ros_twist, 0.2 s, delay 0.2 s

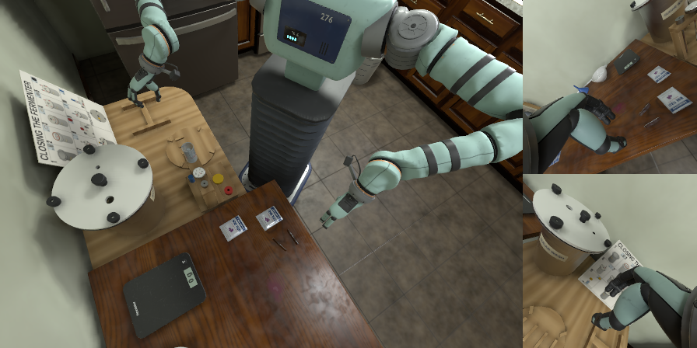R 387 -371 270, -1 0 -100, 83 -55 -1, 40, tips 12 13 104, 17 65 105, 4 66 105. L 411 288 223, 0 0 -100, -97 26 0, 32, tips 13 -17 104, 17 -61 105, 3 -62 105. Base. Camera 696 170 868, -41 -16 -90, -50 87 7

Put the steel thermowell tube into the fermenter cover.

right_twist: {linear: {x: 0.097, y: 0.216, z: 0.002}, angular: {x: -0.02, y: -0.03, z: 0.07}}
right_gripper: {position: 0.040}
right_thumb: {thumb_x: 0.000, thumb_y: 0.000, thumb_z: 0.000}
right_index: {index_x: 0.000, index_y: 0.000, index_z: 0.000}
right_middle: {middle_x: 0.000, middle_y: 0.000, middle_z: 0.000}
left_twist: {linear: {x: 0.001, y: 0.002, z: 0.000}, angular: {x: 0.00, y: 0.00, z: 0.00}}
left_gripper: {position: 0.033}
left_thumb: {thumb_x: 0.000, thumb_y: 0.000, thumb_z: 0.000}
left_index: {index_x: 0.000, index_y: 0.000, index_z: 0.000}
left_middle: {middle_x: 0.000, middle_y: 0.000, middle_z: 0.000}
cmd_vel: {linear: {x: 0.000, y: 0.000}, angular: {z: 0.00}}
